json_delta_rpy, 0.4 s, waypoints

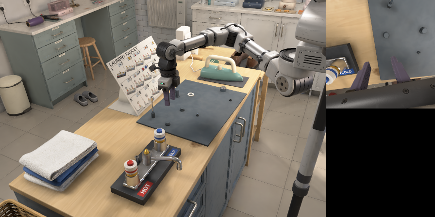R 693 161 170, -3 0 -100, 10 -99 -1, 45. Base. Camera 106 1108 838, 46 -70 -54, -85 -52 -5

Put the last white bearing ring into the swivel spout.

{"arm": {"position": {"x": 29.0, "y": -141.0, "z": -38.2}, "rotation": {"roll": -0.1, "pitch": -0.4, "yaw": -0.9}}, "base": {"forward": -0.1, "left": 0.1, "turn_left": 0.0}}
